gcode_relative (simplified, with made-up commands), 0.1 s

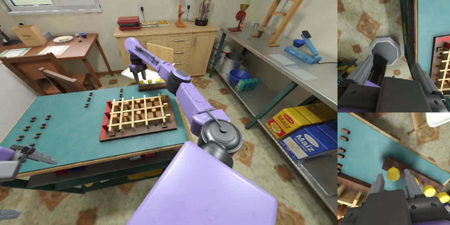R 642 -459 97, 0 0 -100, -4 -100 0, 48. L 370 110 250, 0 0 -100, 48 -88 0, 94. Base. Head -52 52. Camera 96 -60 560, 38 -49 -78, -79 -61 0

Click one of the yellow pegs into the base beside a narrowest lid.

G4 P0
